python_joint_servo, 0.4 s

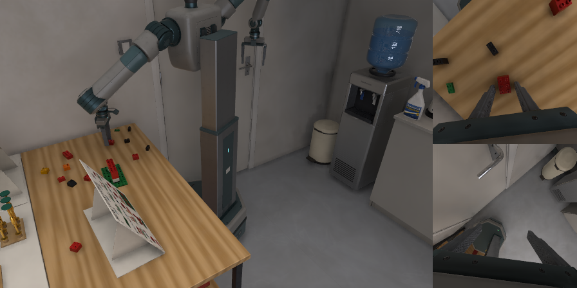R joints 36 145 -119 141 66 -18 73, -42 -538 326, 0 0 -100, -95 -31 0, 128. L joints 24 57 -62 105 -130 70 -98, 419 379 23, 0 0 -100, -59 81 0, 54. Torso joints 932. Base. Camera -1020 1406 1030, 46 -71 -53, -84 -55 0
right.servo_j([0.620, 2.526, -2.074, 2.469, 1.152, -0.310, 1.274])
right.gripper.move(0.128)
left.servo_j([0.412, 0.998, -1.078, 1.829, -2.273, 1.220, -1.710])
left.gripper.move(0.054)
torso.move(0.932)
base.move(0.000, 0.000, 0.000)

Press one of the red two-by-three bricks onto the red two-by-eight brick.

left.servo_j([0.410, 0.993, -1.080, 1.822, -2.277, 1.216, -1.711])
